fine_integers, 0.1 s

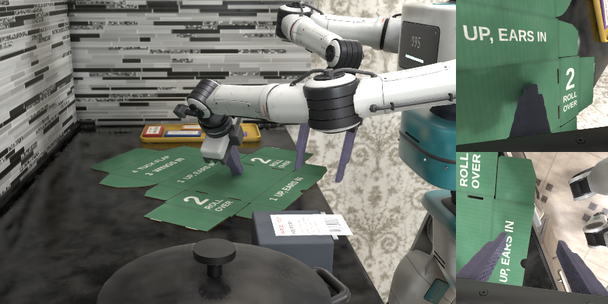R 312 -70 909, 14 -8 -99, -86 49 -16, 85. L 492 -142 888, -26 -59 -76, -30 -70 65, 0. Base. Camera 539 1078 1291, -2 -96 -28, -100 2 0
31228,-7047,90864,-15380,26367,-2112,8460,49194,-14170,88775,23984,-4940,-1876,0,0,0,0

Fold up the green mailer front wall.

31227,-7146,90765,-15382,26368,-2108,8460,47692,-14238,87975,23984,-4940,-1876,0,1,-1,-1
